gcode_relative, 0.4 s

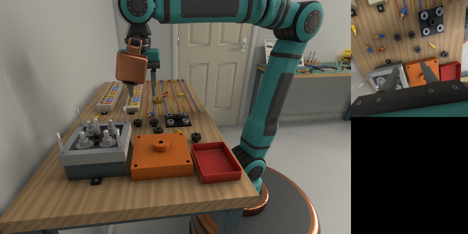R 454 209 161, 0 0 -100, -96 -26 0, 56. Camera 273 731 349, 14 -88 -45, -99 -15 -1

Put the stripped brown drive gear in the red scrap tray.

G91 G1 X48.4 Y75.3 Z7.2
